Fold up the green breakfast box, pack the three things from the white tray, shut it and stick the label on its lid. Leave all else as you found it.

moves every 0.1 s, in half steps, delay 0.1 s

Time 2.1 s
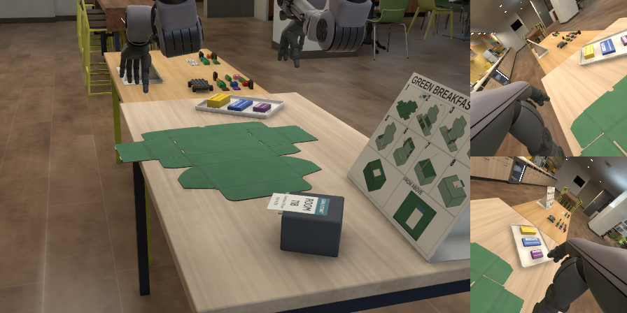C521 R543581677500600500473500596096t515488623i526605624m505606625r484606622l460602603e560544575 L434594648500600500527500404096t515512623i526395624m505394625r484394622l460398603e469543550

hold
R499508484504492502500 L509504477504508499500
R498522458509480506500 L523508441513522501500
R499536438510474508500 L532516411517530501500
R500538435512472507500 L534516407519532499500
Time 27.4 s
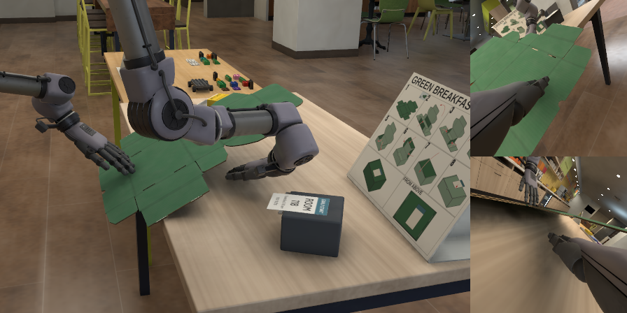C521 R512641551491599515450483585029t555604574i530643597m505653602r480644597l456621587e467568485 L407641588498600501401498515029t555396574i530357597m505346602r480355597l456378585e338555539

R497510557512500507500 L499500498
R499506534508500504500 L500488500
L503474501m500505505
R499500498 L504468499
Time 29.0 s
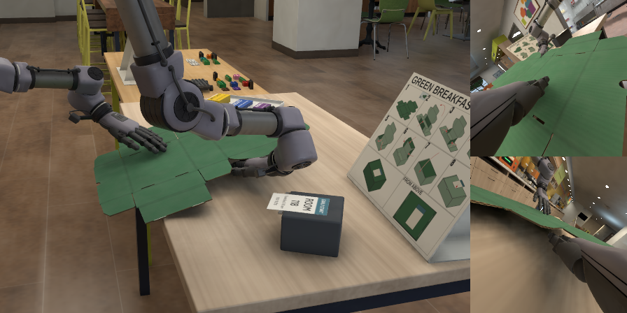C521 R511642561487597522451475583029t555604574i530643597m505653602r480644597l456621587e471566494 L428640611520598493408522533030t555396574i530357597m505346601r480355597l456378585e346565572

L499536498498500494500
L499536498499500496500i500501501m500503504
L499536498499500498500i500502502m500504505
Rt499500500 L498526497
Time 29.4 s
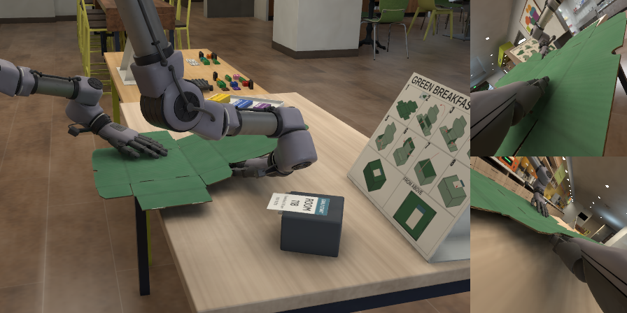C521 R511643561487597522451475583029t555604574i530643597m505653602r480644597l456621587e471566494 L429646611528596491410530532034t555396574i531353592m505342596r480353594l456378585e348565575

L498518497i499505506r500504505
Lt499500500
Li499505506m500507509r501505506
Rt501500500 L497512495t499499500i499508509m500508509r501506507
L497498495i499508510m500509510
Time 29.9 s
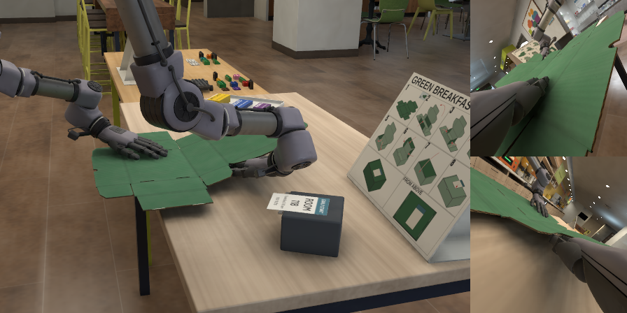C521 R511643561488597522451475583029t554604574i530642598m505653602r480644597l456621587e471566494 L429647611530595490411532532034t555396574i531352591m505342596r480352594l456378585e349565577

Ri500502498 L495484496t501500500i499509510m500510511r501507507
L494476499i499506507r501505506
L497474492i499505506m500508509
Ri500499501 L508482461502500511500m500508508r500502503
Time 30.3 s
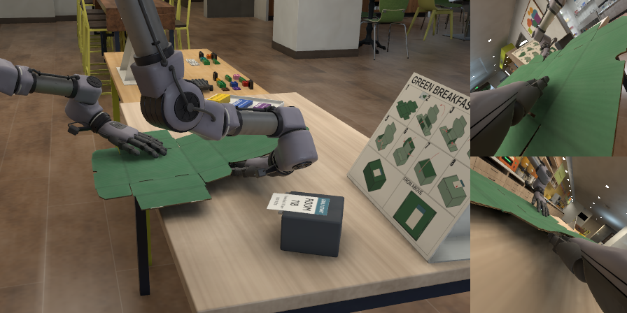C521 R511642561487597522451475583030t555604574i530644596m505653602r480644597l456621587e471566494 L429643611528595490410530532027t555396574i530359599m505348603r480358600l456378585e346565575

L518490426503500515500i500498498r500498498
L522496406504500517500i500496496m500502503r500496496
L520500412504500514500i500496495m500501501
L512512446r500498498
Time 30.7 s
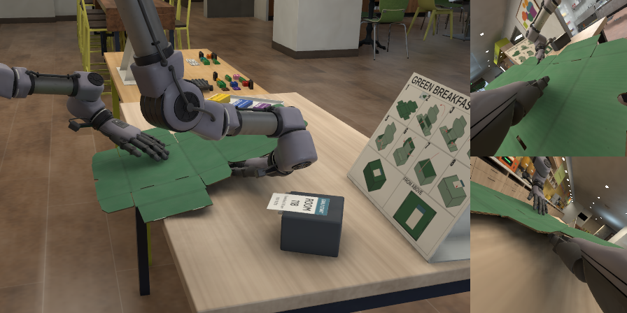C521 R511642561487597522451475583029t555604574i530643597m505653602r480644597l456621587e471566494 L432640598521597492408523532026t556396574i530359599m505350606r480357600l456378585e350565560

L504526478
L500534493499502503500m500502503
Rt499500500 L499536496499502503500m500504505r500503503
L499540496499502503500i500500501r500503503
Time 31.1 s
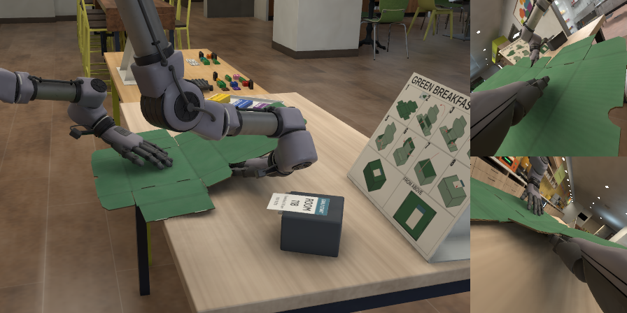C521 R511642561487597522451475583029t555604574i530643597m505653602r480644597l456621587e471566494 L434643592521597493408522532030t556396574i530357597m505345600r480354596l456378585e354565553

R500494500501498502500t499501500 L498540494i500501502m500508509r500503502
R501480504506490506500t502500500 L496532493m500509511
R497466509513480508500t499501500 Li499505506m500511512
R489462509511472509500t501500500 Li499506508m500512514r500504505
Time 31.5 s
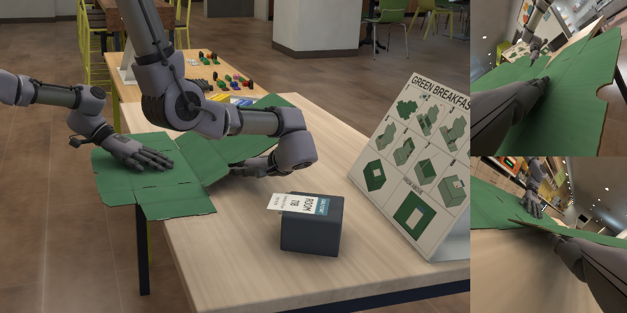C521 R511641562485596524448472581029t555604574i530643597m505653602r480644597l456621587e472566495 L434647592526596491409528532034t556396574i531352591m505341595r479351591l456377584e353566557

R478468507508468509500 Li499507508m500513515r501505506l500501502
R472474509506468508500t499500500 Li499508509m500514516
R469478504503470508500 Li499508510m500515516r501506507
R458482494501480504500t501500500 Li499507508m500513515r501506507l501503503
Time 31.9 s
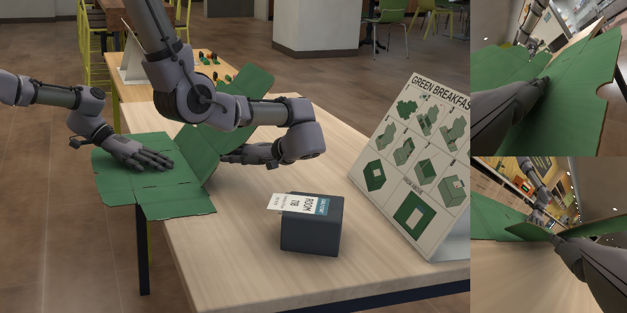C521 R507634565475593526433464565028t555604575i530642599m505653602r480644597l456621587e477564500 L435647592527596491410529532033t556396574i531353592m505342596r479352592l456377585e353566557

R448484484i500503497 Li499508509m500514515r501506508l501504504
R460492483i500504496 Li499509510m500515516l501503502
Ri501504495 Lm500516516l500501500
Ri500503496 Lm500516517r501507508
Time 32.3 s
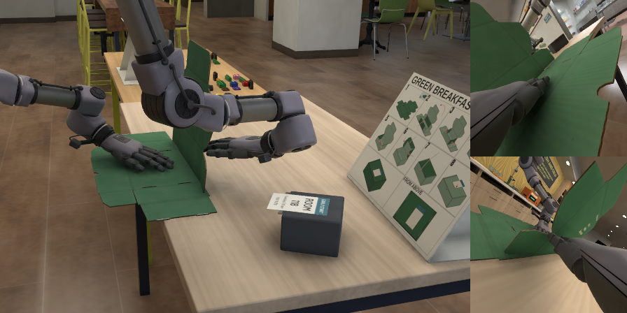C521 R498630563471593524429462559028t556604574i530641599m505653602r480644597l456621587e470566498 L435647592528596491410529532032t556396574i531354593m505343597r480353594l456379586e353566557

Ri500503496 Li499509510m500517517r501507509l500499500
R494500494i500504495 Li499510510m500517517r501508509l500499499
R476502489 Li499510511m500519518r501509510
R455506482500496500500l500501499 Li499510511m500519518r501509510
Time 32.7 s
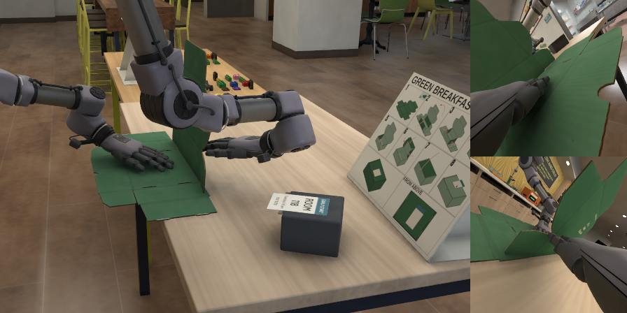C521 R498630563471593524429462559029t556604574i530642598m505653602r480644597l456621586e470566498 L435647591528595491410530532031t556396574i531355595m505344598r480353595l456378586e353566557

R442510478498496497500 L489526495i499510511m500519518
R447512478494498492500l500501498
R454516478492498488500l500502497 Li499511511m500519518r501507508
R463516481489498488500l500501498 Lm500520518
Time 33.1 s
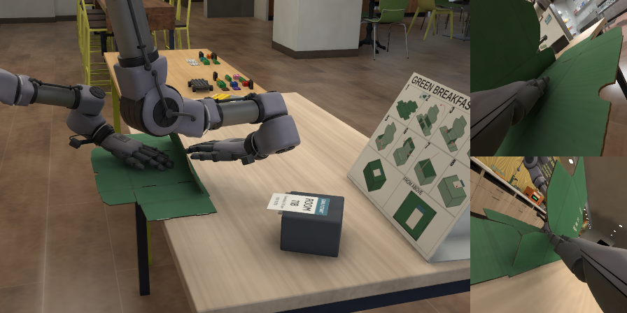C521 R489632560473594522428465559030t556604574i530645595m505653602r480644597l456622586e460569494 L435646592529595490410531532030t556396574i530356596m505345600r480355597l456378585e353566557

R473514484489498488500
R479514487491498487500 Lm500520519r501508508
R484510491 Li499511510m500520519
R487508492497498495500i500498503 Lm500520518
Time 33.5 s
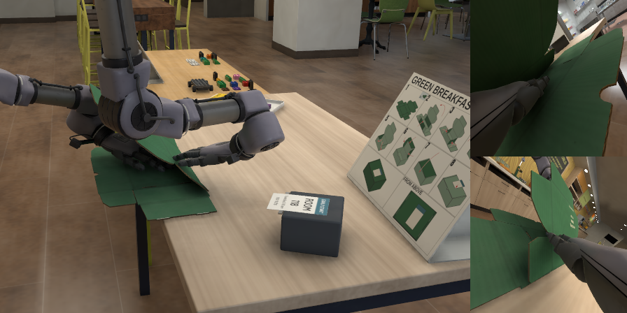C521 R484634558481597516425475561031t556604574i531647592m505653602r480644597l456621587e451569494 L436646591529595490410531532030t556396574i530357597m505346601r480355598l456378585e353566557

Ri500497504 Li499510510r501508507
Li499511510
Lm500520517r501507507
Li499510510
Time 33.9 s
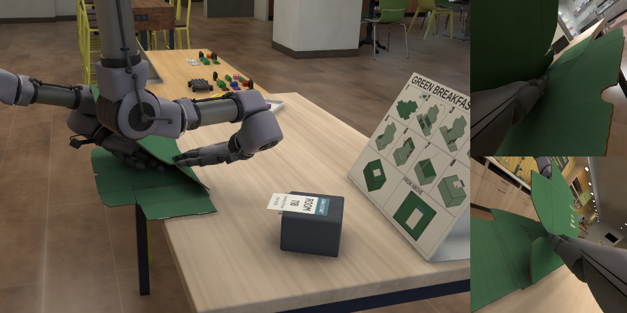C521 R484634557481597516425475562031t556604574i531646593m505653602r480644597l456621587e451570494 L436646591529595490411531532029t556396574i530358597m505346602r480356598l456378585e353566557

Ri500497504 Li499511510
Ri499496505 Li499510510
Ri499496506
Ri499495506
Ri499495507 Li499509510r501506507
Ri499495506
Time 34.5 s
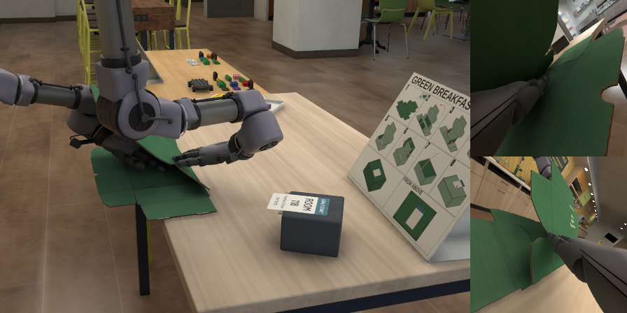C521 R483634557480597516425475562031t556604574i531646594m505653602r480644597l456621587e451570494 L436646591529595490411531532029t556396574i530358598m505347602r480356598l456378585e353566557

Li499509509m500520518r501506506
Li499509509r501506506
Ri499495506
Ri499494507 Li499508509
Li499508508m500521518
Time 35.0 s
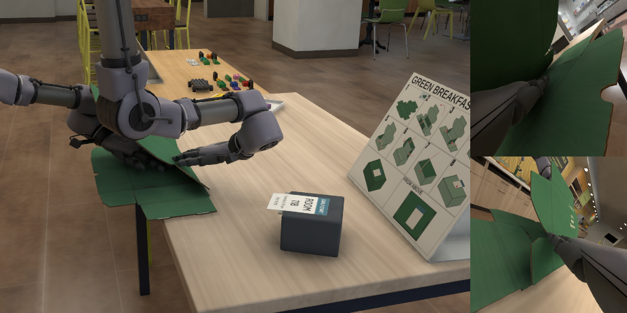C521 R483634557480597516425475561030t556604574i531646594m505653602r480644597l456621587e451570494 L436646591529595490410531532029t556396574i530357597m505346601r480356598l456378585e353566557

Ri499493508 Li499509509
Li499510510r501506506
Ri499493508 Li499508508
Ri499492508 Li499508507
Ri499492509 Li499508507r501504505
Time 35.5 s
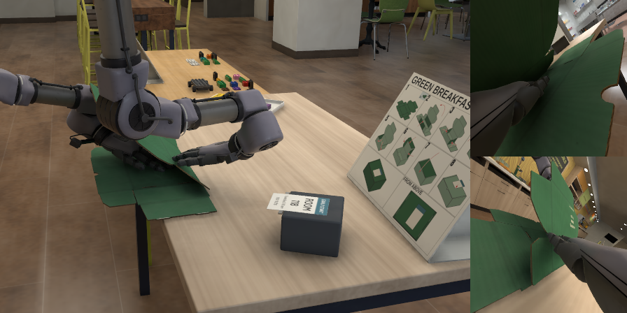C521 R483634557480597516425474561030t556604574i531645595m505653602r480644597l456621587e451570494 L436646591529595490411531532028t556396574i530358599m505347602r480356599l456378585e353566558

Ri499491509 Li499508506
Ri499490510 Li499507506r501504504
R489514491 Li499506505
R488518489i499490510 Li499506505r501504504
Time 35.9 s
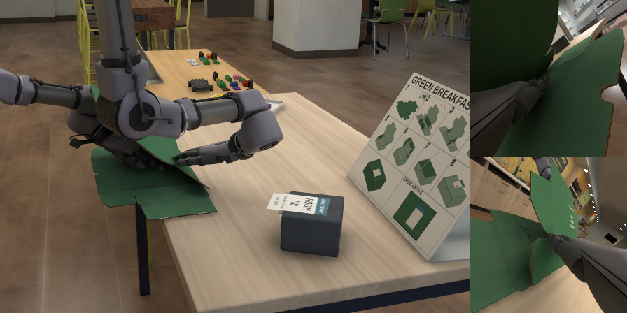C521 R483634558480597516425474561030t556604574i530644595m505653602r480644597l456621587e451570494 L436646591529595490410531532029t556396574i530357597m505346601r480355598l456378585e353566558

R486520490 Li499507506r501505505
R486520490i499490511 Li499508507
Li499507506m500522519
Ri499489512 Li499508507
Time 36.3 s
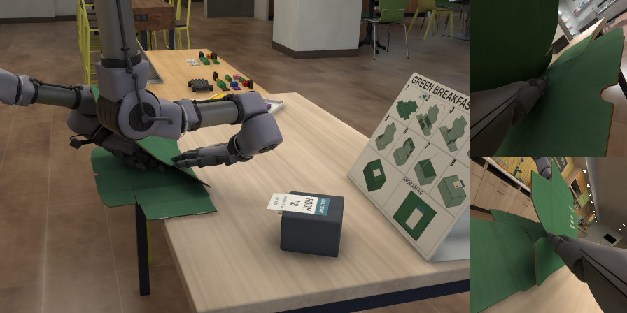C521 R483635557479596517426473561030t556604574i531645594m505653602r480644597l456621587e451570494 L436646591529595491410531532029t556396574i530357596m505346601r480355597l456378585e353566557

Ri498488512 Li499507507r501505506
Ri498488512 Li499506507m500522520
Ri498487513 Li499507508m500523520
hold
Ri498487513 Li499508509
Li499507508
Ri498486513 Li499508509m500524520
hold
Ri498486514 Li499507508m500524520
Lm500524520
Ri498486514
Ri498485514
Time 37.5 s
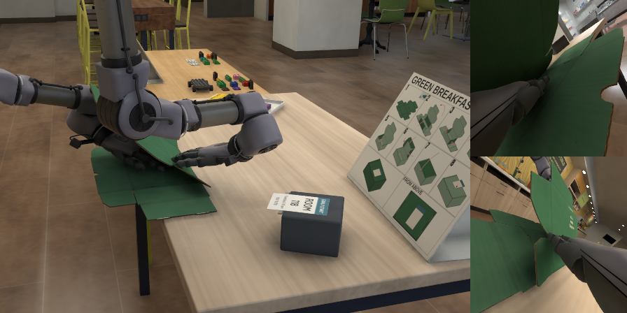C521 R482634558478596517426472561030t556604574i530644596m505653602r480644597l456621587e451570493 L436646592529595490410531532029t556396574i530357597m505346601r480355598l456378585e353566557

hold
Lr501505505
Li499507507
Ri498485514
Lm500525520
hold
Rl500501499
Rl500502498
R494516492494496492500i498484514
R513504498501496497500l500502498 Lr501504504
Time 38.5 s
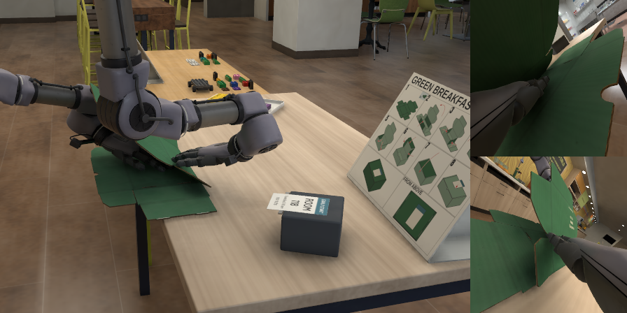C521 R482634558478596517426472561029t556604574i530644596m505653602r480644597l456622586e451570493 L436646592529595490411531532029t556396574i530357597m505346602r480356598l456378585e353566557

R535494506506494501500 Lm500525521
R550494510507496503500
R554496517505498504500i499493506 Lr501505505
R554504517i500502499
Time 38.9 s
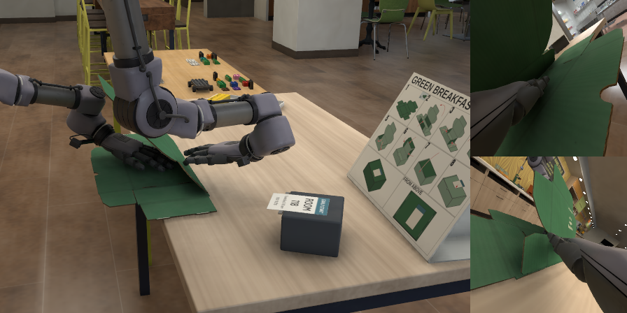C521 R489633560473594521426466558022t556604574i529629609m505653602r480644597l455623584e460569495 L436646591529595490410530532030t556396574i530357597m505346601r480355597l456378585e353566557

R555510514502500499500i501509493 Lr501505506
R549506501498504497500i502513488
R544498483493510493500i501511489 Lm500526522
R534486461488516486500i501507493
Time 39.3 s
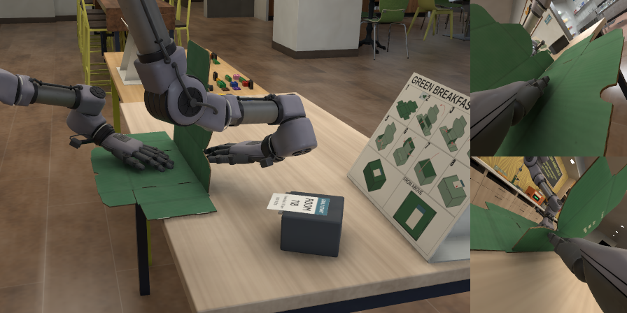C521 R501634562473594522427465558026t556604574i529636604m505653602r480644597l455623584e473565500 L436646591529595490410530532030t556396574i530357597m505346601r480355597l456378585e353566557

R525476447486518483500 Lm500527522
R512484463491512489500 Lm500526521
R502496489
hold
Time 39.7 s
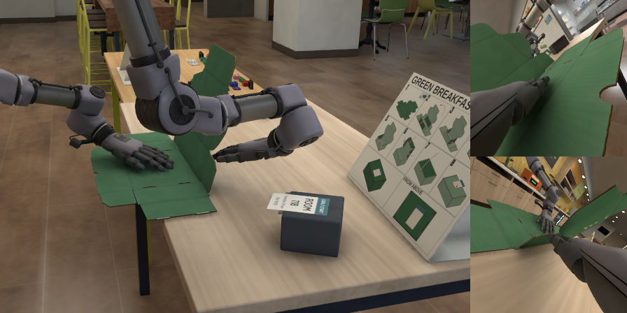C521 R507630554484597516431477569029t556604574i530643597m505653602r480644597l455623584e469567491 L436646591529595490410530532029t556396574i530357597m505346601r480355597l456378585e353566557

Lm500527521
hold
hold
R498502497 Lr501505505
Lm500527522
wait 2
R506484455495508496500 L487510494
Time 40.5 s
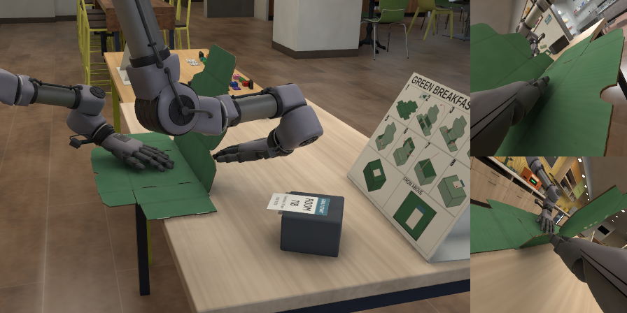C521 R507630554484597516431477569029t556604574i530643597m505653602r480644597l455623584e469567490 L436646591529595490410530532029t556396574i530357597m505346601r480356597l456378585e353566557

R514468413493516493500 L487488494m500528522
R515464396490516492500 L488476493i499505505
R512462403490518492500 L491466497503502515500i500501501m500524517r500498498
R500462406491522494500 L496452501504512514500i501495495m500516511r500496496
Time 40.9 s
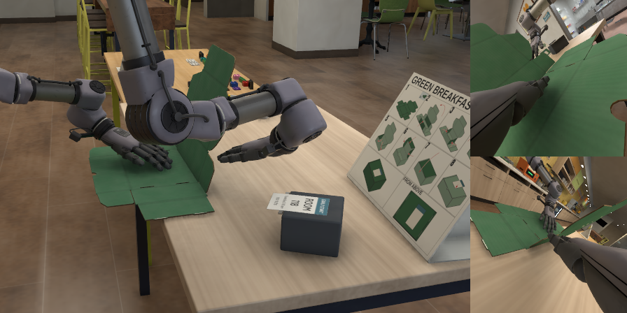C521 R510625539490599512436484576029t556604574i530643597m505653602r480644597l455623584e467567474 L435642591525596491409526532021t556396574i529363604m505356611r480360602l456378585e352565554

R484466407495524496500 L500440500506522516500i501494494m500506504r500496496
R462470415499528498500 L506430501506526513500i501495495m500488492
R443470418500532500500 L506428501505526511500m500481486
R431472418500534500500 L503428501505528511500m500480483
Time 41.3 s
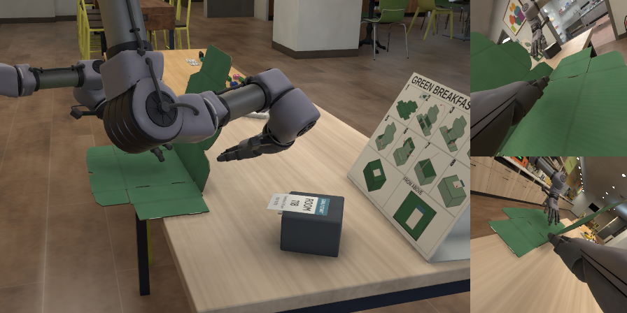C521 R507617520496599509451490587029t556604574i530643597m505653602r480644597l455623584e465557443 L434629591516598492413518546018t556396574i530357598m505367620r480356598l456378585e355565552

R432474423500534500500 L506436501504526509500
R430488438504532502500 L506458501502516506500m500494493
R427510460508526502500
R416536482513522501500 Lm500499499
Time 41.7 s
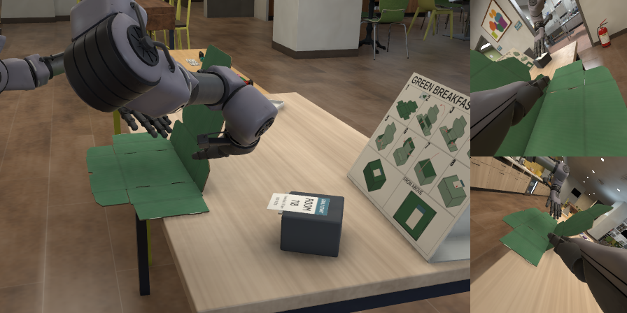C521 R492611503497599510475489596029t556604574i530643597m505653602r480644597l455623584e461531415 L435616591509599493421511560029t556396574i530357597m505348603r480356598l456378585e361567552

R413556500517518501500
R415564509518516502500
R416564511516514502500
R417564509516514502500
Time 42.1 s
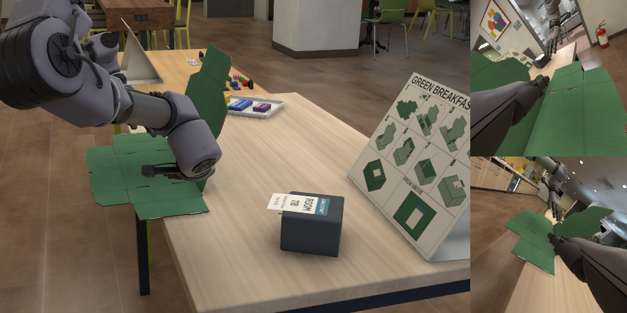C521 R473622502499597522490478597029t556604574i530643597m505653602r480644597l455623584e436534417 L435616591508599493421511560029t556396574i530357597m505347602r480356598l456378585e362567552

R413566510518514502500
R415564509518514502500
R422560509516514502500
R451538506511508502500
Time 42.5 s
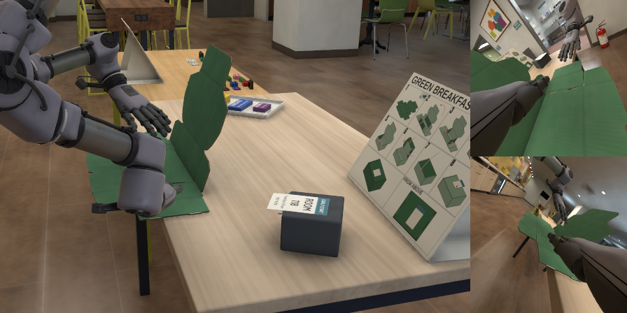C521 R454636505501594535501465594029t556604574i530643597m505653602r480644597l455623584e418539427 L435616591508599493421511560029t556396574i530357597m505347602r480356598l456378585e362567552

hold
R503500498
hold
R500502500500500500500
